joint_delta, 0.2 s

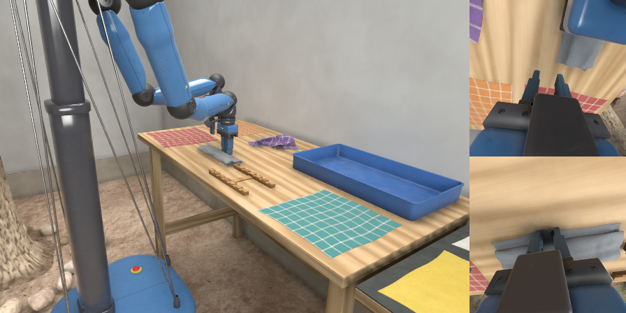R joints -29 18 73 0 -91 28, 486 12 13, 0 0 -100, 1 -100 0, 25. L joints -10 13 91 0 -104 -80, 507 143 71, -1 0 -100, -100 0 1, 32. Torso joints 735. Base. Camera -263 -1201 478, 52 79 -32, 84 -54 1

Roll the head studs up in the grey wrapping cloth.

R500498501500501500495 B500500500
